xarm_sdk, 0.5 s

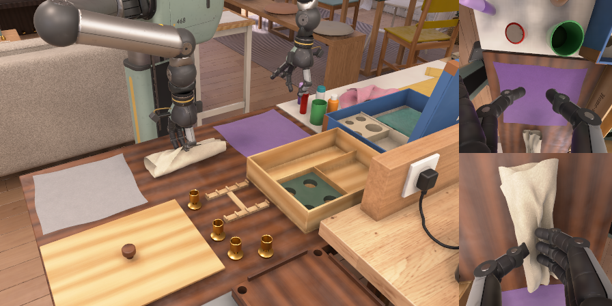R 365 -258 857, -7 2 -100, -96 26 7, 5, tips 0 -15 141, 23 8 144, 0 8 144, -23 8 144. L 452 160 926, -2 -9 -100, 97 -26 0, 30, tips 0 25 144, 23 -102 129, 0 -23 147, -23 -102 129. Base. Camera 1177 -901 1505, -58 60 -55, 72 70 0
right.set_servo_cartesian([365.3, -258.1, 857.4, 175.8, 0.3, -105.0])
right.set_gripper_position(33)
right.move_thumb(0.0, -14.7, 141.1)
right.move_index(23.0, 8.2, 144.2)
right.move_middle(0.0, 7.9, 144.1)
right.move_ring(-23.0, 7.6, 144.3)
left.set_servo_cartesian([451.7, 159.6, 925.9, 180.0, 5.3, 75.0])
left.set_gripper_position(204)
left.move_thumb(0.0, 25.0, 144.4)
left.move_index(23.0, -102.4, 129.5)
left.move_middle(0.0, -22.9, 146.6)
left.move_ring(-23.0, -102.5, 129.3)
base.move(0.0, 0.0, 0.0)

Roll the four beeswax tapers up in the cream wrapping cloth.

right.set_servo_cartesian([365.1, -258.0, 868.5, 177.7, 0.1, -105.0])
right.set_gripper_position(2)
right.move_thumb(0.0, -9.0, 141.1)
right.move_index(23.0, 3.3, 144.5)
right.move_middle(0.0, 2.9, 144.4)
right.move_ring(-23.0, 2.7, 144.6)
left.set_servo_cartesian([451.7, 159.6, 925.4, 180.0, 5.4, 75.0])
left.move_thumb(0.0, 25.1, 144.4)
left.move_index(23.0, -102.6, 129.5)
left.move_middle(0.0, -23.1, 146.5)
left.move_ring(-23.0, -102.4, 129.4)
base.move(0.0, -0.1, 0.0)
